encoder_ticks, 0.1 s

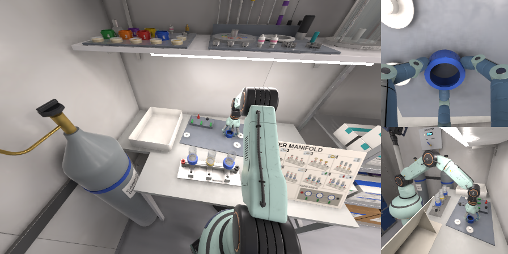R joints 40 54 73 4 49 -57, 471 -403 37, 0 -1 -100, 97 25 0, 52, tips 0 -33 146, 30 17 146, -30 17 146. Torso joints 318. Base. Camera 41 170 724, 63 -35 -69, -48 -87 0
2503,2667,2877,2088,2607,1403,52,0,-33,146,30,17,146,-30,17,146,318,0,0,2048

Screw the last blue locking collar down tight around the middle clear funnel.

2501,2658,2887,2088,2606,1405,37,0,-1,130,-10,-6,120,9,-5,121,318,0,0,2048
